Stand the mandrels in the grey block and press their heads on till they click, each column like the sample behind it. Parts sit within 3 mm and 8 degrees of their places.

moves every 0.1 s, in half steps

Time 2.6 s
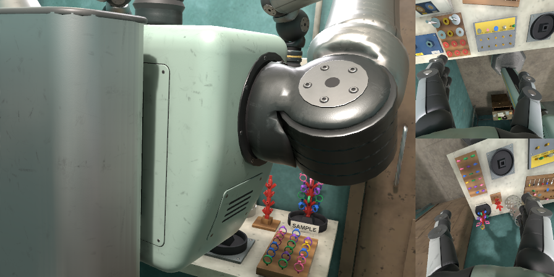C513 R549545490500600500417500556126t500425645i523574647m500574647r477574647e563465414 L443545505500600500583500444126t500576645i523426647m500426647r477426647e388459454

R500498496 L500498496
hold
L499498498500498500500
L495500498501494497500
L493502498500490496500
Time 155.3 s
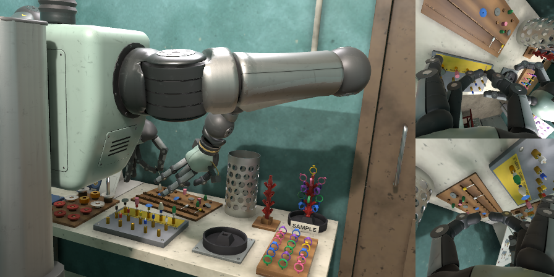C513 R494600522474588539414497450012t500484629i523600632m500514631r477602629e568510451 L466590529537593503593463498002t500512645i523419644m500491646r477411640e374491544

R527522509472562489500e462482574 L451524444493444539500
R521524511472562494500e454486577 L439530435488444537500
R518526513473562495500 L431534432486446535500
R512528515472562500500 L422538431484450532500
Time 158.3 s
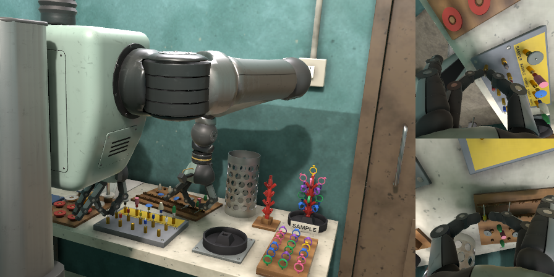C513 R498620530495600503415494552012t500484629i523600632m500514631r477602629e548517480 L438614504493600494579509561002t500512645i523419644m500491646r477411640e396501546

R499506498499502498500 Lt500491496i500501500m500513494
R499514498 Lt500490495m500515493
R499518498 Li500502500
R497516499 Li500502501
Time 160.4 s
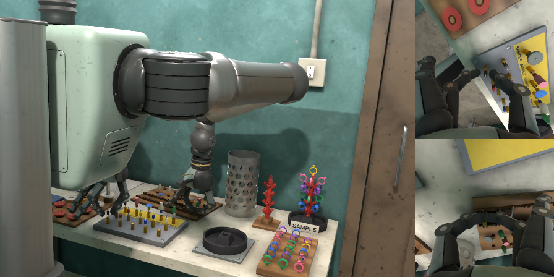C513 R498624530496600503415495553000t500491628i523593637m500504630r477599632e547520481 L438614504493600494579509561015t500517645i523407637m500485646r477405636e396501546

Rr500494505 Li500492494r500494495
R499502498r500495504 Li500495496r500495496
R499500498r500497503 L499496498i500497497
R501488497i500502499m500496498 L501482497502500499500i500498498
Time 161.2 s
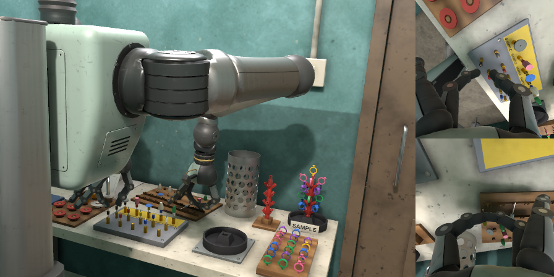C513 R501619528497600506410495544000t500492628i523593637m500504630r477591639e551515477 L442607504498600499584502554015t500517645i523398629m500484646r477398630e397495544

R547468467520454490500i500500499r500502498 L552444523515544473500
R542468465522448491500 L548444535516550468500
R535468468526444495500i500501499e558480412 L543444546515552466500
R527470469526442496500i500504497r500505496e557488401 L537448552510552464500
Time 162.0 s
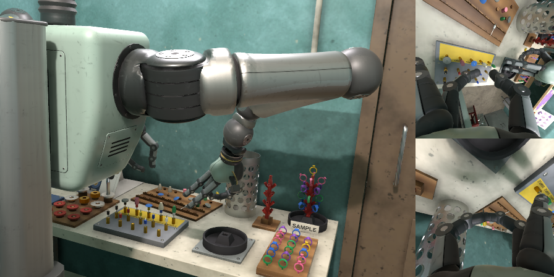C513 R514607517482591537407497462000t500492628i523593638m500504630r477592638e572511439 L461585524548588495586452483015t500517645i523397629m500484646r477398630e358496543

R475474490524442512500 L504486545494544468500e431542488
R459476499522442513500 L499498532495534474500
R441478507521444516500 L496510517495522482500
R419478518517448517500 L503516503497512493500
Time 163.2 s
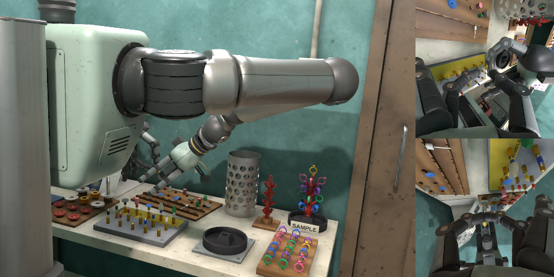C513 R472597527435571526462500407000t500492628i523592638m500504630r477588640e567516455 L464587530560576476567436464015t500517645i523397629m500484646r477398630e349505543

hold
Ri500498501
Ri500501499
L501502497
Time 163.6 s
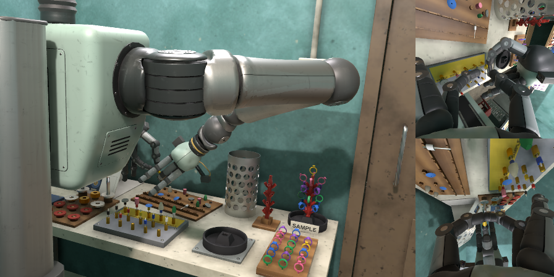C513 R472597526435571526462500407000t500492628i523588640m500504630r477588640e567516455 L464587530560576476567436464015t500517645i523397629m500484646r477398630e349505543

Ri500499500 L507510497
L513516495
Ri500497502 L516518492
Ri500497502 L514516492
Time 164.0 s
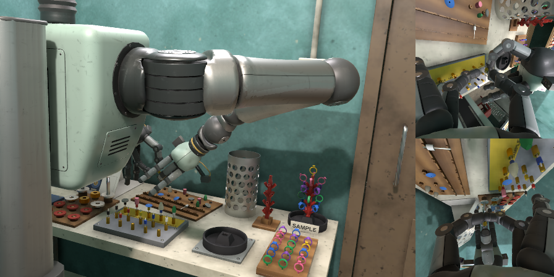C513 R472597526435571527462500407000t500492628i523587640m500504630r477588640e567516455 L466590530560576476568436464015t500517645i523397629m500484646r477398630e353506544

L509510495502500499500
L502504495
L500500496
hold
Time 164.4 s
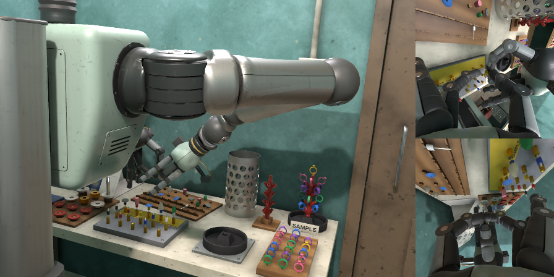C513 R472597526435571527462500407000t500492628i523585642m500504630r477588640e567516455 L468592529560576477567436463015t500517645i523397629m500484646r477398630e354507545

Lt500498500m500501500
Lt500495500m500505500
hold
Lt500495500m500505500
Lt500501500m500505500
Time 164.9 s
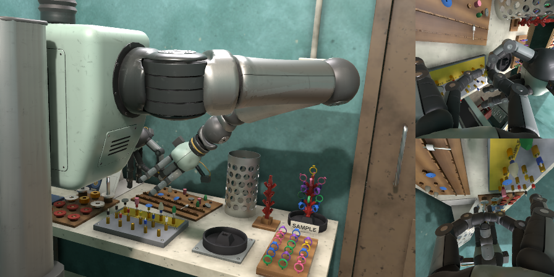C513 R472597526435571527462500407000t500492628i523585642m500504630r477588640e567516455 L468592529560576477567436463007t500514645i523397629m500489647r477398630e354507545

Lt500501500m500505500
Lm500505500
Lt500498499m500501499
L499498498t500494498i500501501m500505497r500501501
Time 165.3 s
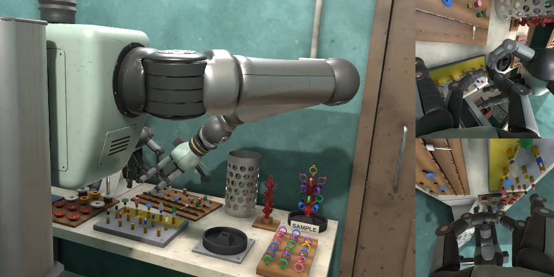C513 R472597526435571527462500407000t500492628i523585642m500504630r477588640e567516455 L468592529560576477567436463005t500515645i523397629m500492647r477398630e354507545

Lt500490496i500504504m500509495r500504503
Lt500490496i500507506m500512494r500507506
Li500507506r500507505
Li500506505r500506505
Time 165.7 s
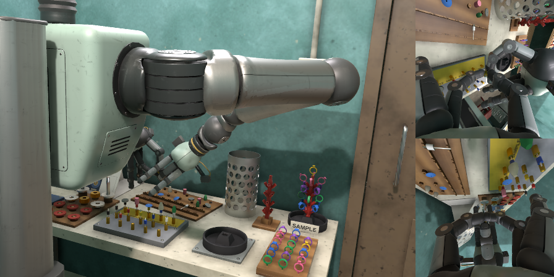C513 R472597527435571527462500407000t500492628i523585642m500504630r477588640e567516455 L468592529560576477567436463003t500513645i523403634m500493646r477403634e354507545

Li500507505r500506505
Li500506504r500507504
Rm500497499r500503498
Rt500501500m500499500r500501499 Li500505503r500505503
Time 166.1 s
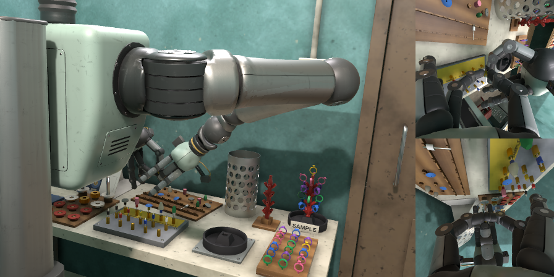C513 R472597526435571527462500407000t500492629i523585642m500504630r477588640e567516455 L468592529560576477567436463003t500513645i523410639m500493646r477412640e354507545

Rt500499500m500501500r500501500 Li500506503r500507504
hold
Rt500498500m500502500r500501499 Li500505503
Rt500498500m500502500 Li500505503r500503502
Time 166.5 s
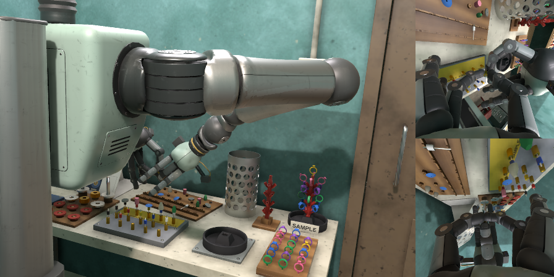C513 R472597526435571527462500407000t500491629i523585642m500505630r477588641e567516455 L468592529560576477567436464003t500513645i523416642m500493646r477418643e354507545

Rt500496500i500501499m500504500r500501499
Rt500493500i500509494m500508500r500507495
Rt500494500i500513491r500511492 Li500501500r500500499
Rt500497500i500513491r500511491
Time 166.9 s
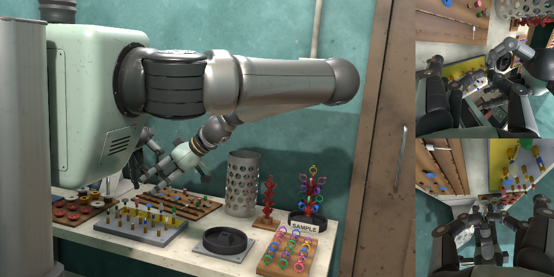C513 R472597526435571527462500407008t500486629i523592638m500511630r477593637e567516455 L468592529560576477567436463003t500513645i523420645m500493646r477420645e354507545

Rt500499500i500510493m500503500r500508493
Ri500506495r500505496 Li500502500r500502501
R501498497i500503497r500504497 L497496499
R514494492499502498500i500502498 L489482506501500502500
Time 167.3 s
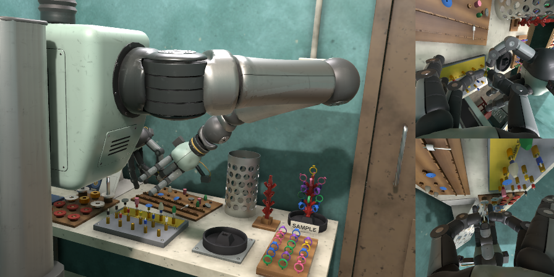C513 R472597526435571527462500407012t500484629i523600632m500514631r477602629e567516455 L468591529560576477567436463003t500513645i523422645m500493646r477421644e354507545

R525492488499508496500i500503498 L480468514501496504500
R524494489495522491500i500503498e507482485 L477456524504488509500
R519500495491536486500i500503497 L477448530504482516500
R516506503487548482500 L471450526505474519500
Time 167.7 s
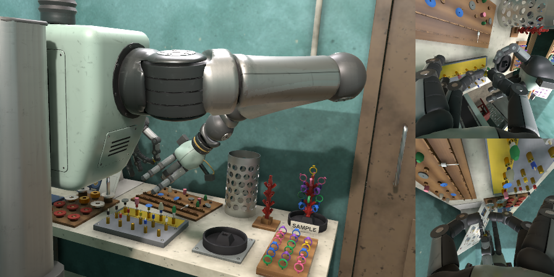C513 R477596525444576533448499415012t500484629i523601630m500514631r477602630e568513452 L463583535557581483574441468003t500513645i523423645m500493646r477422645e350501542

R516514509482558481500 L463462514505466526500
R514518514480562480500i500503497 L456476495506458532500e524440491
R512520515477562483500 L453490477503452537500e545434494
R513522517475562486500 L454508458500450539500
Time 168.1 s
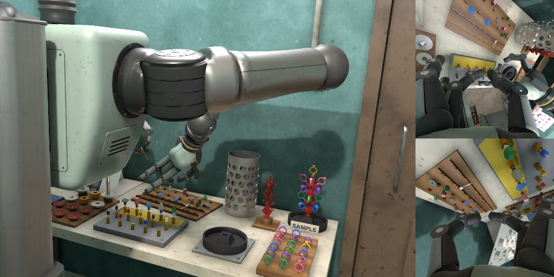C513 R481600528472588539416497446012t500484629i523600631m500514631r477602630e561509464 L453577535539592501592461492003t500513644i523423645m500493646r477422645e354488540

R513524518474562488500e433478583 L461522442495450538500
R512526519472562494500 L475538428493452537500
R512526519471562496500 L487552415490452536500
R512528519471562498500 L502562409487456533500
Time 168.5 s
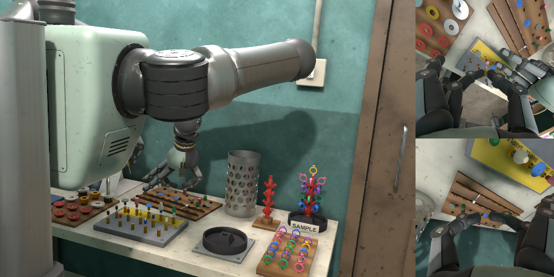C513 R485607532494596528400496492012t500484629i523600631m500514631r477602630e548507479 L447586520511599505595488530002t500513644i523422645m500493646r477422645e377483541

R511530517473562502500 L518566407487464527500e636530502
R508530516472560506500 L531564413488472519500
R508532514476558509500 L537558424490478514500
R506528511482548509500e482526515 L535548440493484509500
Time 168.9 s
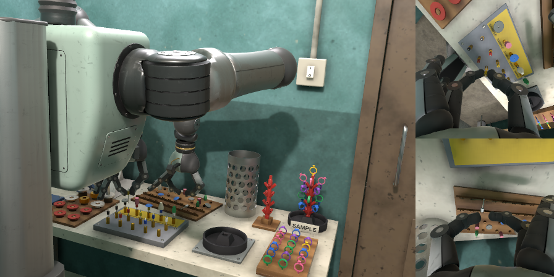C513 R487614536498600509408495538012t500484629i523600631m500514631r477602630e540513487 L452600502494600497586507551002t500513644i523422645m500493646r477422645e405491540

R502524506488532507500 L527536460497492503500
R500524500493518505500 L513530478498496501500
R497524499 L503526492
R497516499 L499516498
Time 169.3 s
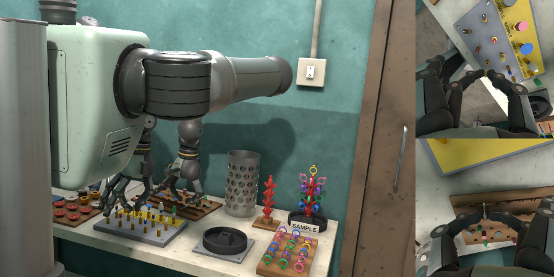C513 R488620537495600503416494553012t500484629i523600631m500514631r477602630e539517488 L456608496492600494583510555002t500513644i523422645m500493646r477422645e413498539

hold
hold
hold
hold
L498502501
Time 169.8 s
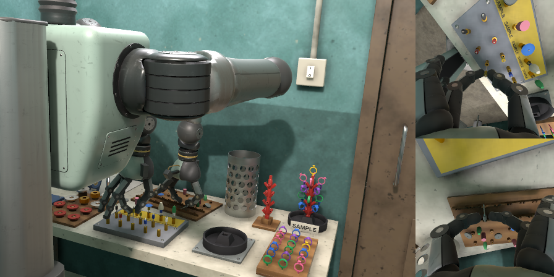C513 R487620537495600503415494553012t500484629i523600631m500514631r477602630e539518488 L456608496492600494583509554002t500513644i523422645m500493646r477422645e413498539

L498506501
L499510498
L499510496
L497510497
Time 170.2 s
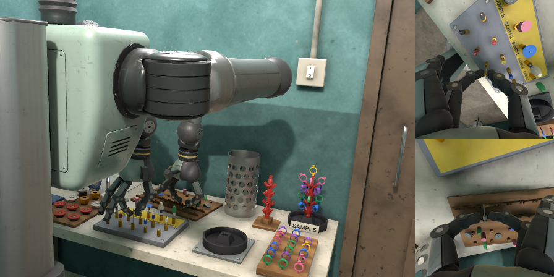C513 R487620537495600503415494553012t500484629i523600631m500514631r477602630e539518488 L456610496492600494583509554002t500513644i523422645m500493646r477422645e414500540

L497510499
L499510498
L499510498
L497510499
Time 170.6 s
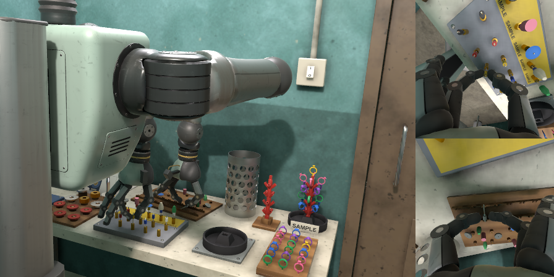C513 R487620537495600503415494553012t500484629i523600631m500514631r477602630e539518488 L456613496492600494583509554002t500513644i523422645m500493646r477422645e414502540

L497508499
L499504498
hold
hold
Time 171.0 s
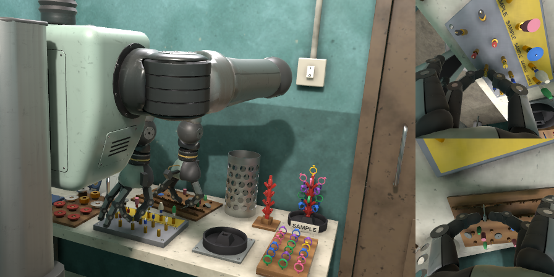C513 R487620537495600503415494553012t500484629i523600631m500514631r477602630e539518488 L456614496492600494583509554002t500513644i523422645m500493646r477422645e415503540

R499506498499500498500
R497514499 Lt500490496m500514494
R497516499
R499516496
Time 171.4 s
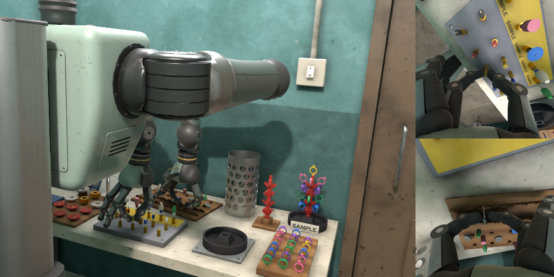C513 R487623537496600503415495553012t500484629i523600631m500514631r477602630e538519489 L456614496492600494583509554002t500513644i523422645m500493646r477422645e415503540

R499510496 Lm500515493
R499504498
hold
hold
Rt500501501i500502498m500498500 Lt500493497m500511495
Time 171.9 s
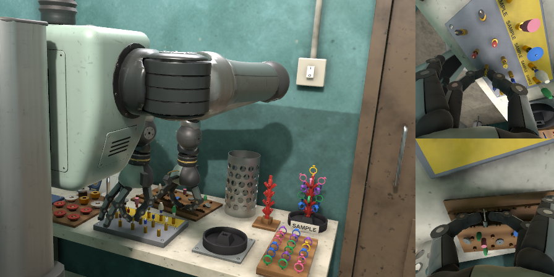C513 R487625537496600503415495553012t500485628i523600631m500514631r477602630e538520489 L456614496492600494583509554002t500513644i523422645m500493646r477422645e415503540

Rt500504501m500495500 Lt500497499m500504498
Lt500501500m500499500
Rt500504500i500503497m500495500
Rt500504500m500495500 Lt500501500
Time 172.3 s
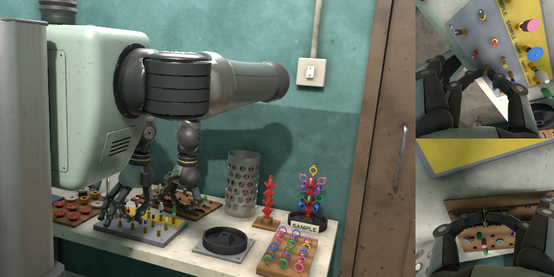C513 R488625537496600502415495553004t500488629i523599632m500510631r477602630e538520489 L456614496492600494583509554005t500514645i523422645m500491646r477422645e415503540

Rt500504500m500495500 Lt500501500m500499500
Rt500504500m500496500 Lt500503500i500497499m500496500r500497499
Rt500504500m500500499 Lt500505500m500495500
Rt500501499i500503497m500497498 Lt500504500i500495498m500495500r500495497
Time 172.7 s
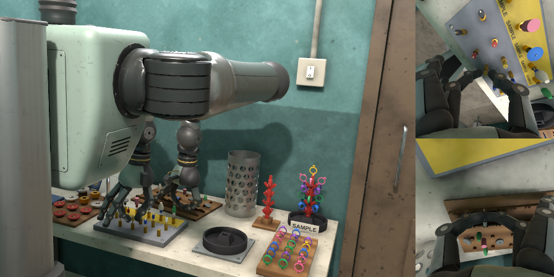C513 R487625537496600503415495553000t500491629i523599632m500507631r477602630e538520489 L456614496492600494583509554010t500516645i523421644m500488646r477420644e415503540

Rt500501497i500501499m500494496r500498502 Lt500502500i500488493r500488493
Rt500501498i500499501r500496503 Li500486492r500484489
Rt500502498i500498502r500494505 Lt500499500i500487491m500499500r500487491
Ri500497502m500496499r500494505 Li500490493r500489492
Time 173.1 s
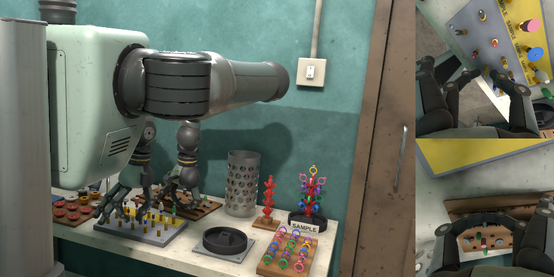C513 R487624537496600503415495553000t500491628i523597634m500505629r477599632e538520489 L456614496492600494583509554016t500518645i523407637m500485646r477406636e415503540

Rr500494505 Li500491494r500493495
Li500495496r500495496
R499498498i500497502r500497502 L499496498i500496497r500498498
R501488497i500496502 L498480501502502499500
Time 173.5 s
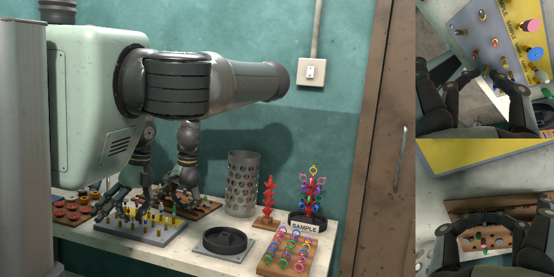C513 R487624537495600503415495553000t500491628i523594636m500504630r477597634e538520489 L456614496492600494583509554015t500517645i523400631m500484647r477399630e415503540

R507474497499498498500 L499462503505508496500i500498498
R521464488503490497500i500498501r500497502 L499450513508520488500
R536460478509478495500t500503499i500498502r500495503 L497448527511532479500
R542456471514464492500t500502499i500496503r500494504 L495442544515542471500e421446511
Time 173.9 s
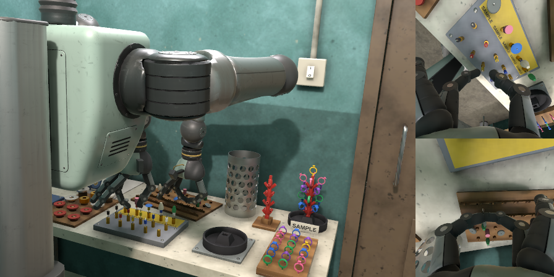C513 R492617535497600506411495545000t500491628i523590638m500504630r477593637e543515485 L456604500501600501591498542015t500517645i523398629m500484647r477398629e408494540

R539454468520452490500r500494504 L496438562517548466500e386452515
R529456470524446491500m500496498r500494504 L497438572514552463500e350478521
R515464473526444495500i500497501r500495503 L496444574509552460500e324508515
R503470475525442497500t500503499i500498501r500497501 L499452575504552460500e315528504
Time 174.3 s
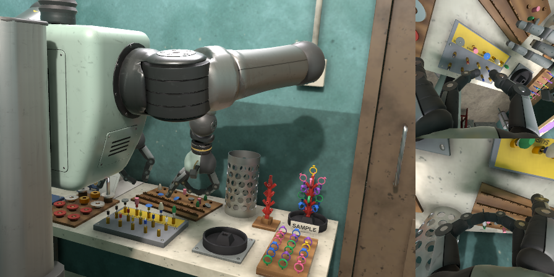C513 R499608528498597523400496506000t500491628i523586641m500504630r477586641e555508472 L457591515530595505595470504015t500517645i523398629m500484646r477398629e378488544

R496472478526442501500i500501500r500500499 L504458573500554460500
R490476480527442503500i500503499r500503498e547502431 L510466567496552461500
R485480482526442505500i500503498r500504498e542508431 L514478554495548464500
R477482485525442510500i500503498m500495497r500504498e540520429 L516494537495538470500
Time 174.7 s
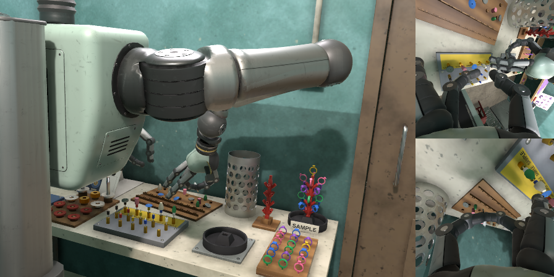C513 R497603525483591537408498462000t500492629i523588641m500504630r477587640e565508457 L459583529555582486577443471015t500517645i523398629m500484647r477398629e349499541

R470484490524442512500e532528439 L516508515497526480500
R462484495523442515500r500502499e525522452 L519514499498514490500
R452484499520442518500 L518518491499504496500
R439484504518442519500 L510512492
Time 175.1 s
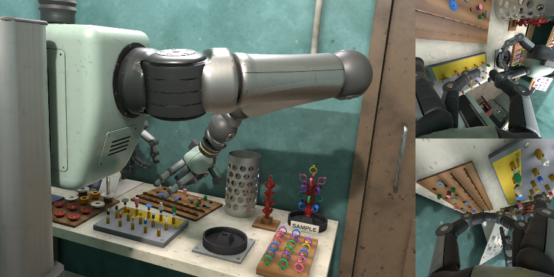C513 R488600524456581538433499425000t500492629i523590639m500504630r477590638e570512447 L463586531560577477567436463015t500517645i523398629m500484647r477398629e349504542

R431486509516446520500
R432488513513458517500
R443490513507472512500
R466494506503486507500r500499501 L499498498
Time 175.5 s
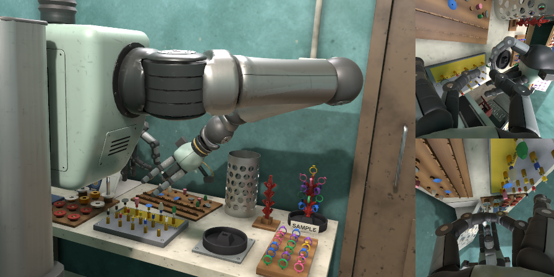C513 R473597526436572527461500408000t500492629i523590639m500504630r477591638e567516454 L464587531560576477567436463015t500517645i523398629m500484647r477398629e349504542

Ri500498501m500496498r500496502
R499498498
Ri500497502r500497502
R499498498i500497502r500497501 L501500497
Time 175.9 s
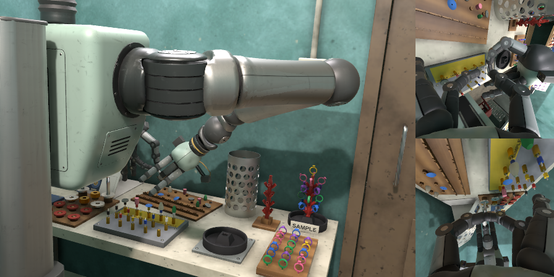C513 R472597527434571527462500407000t500492629i523588640m500504631r477587640e567516455 L464587531560576477567436463015t500517645i523398629m500484647r477398629e349504542

L506506498
L513514495498500501500
L516518492
L518518491
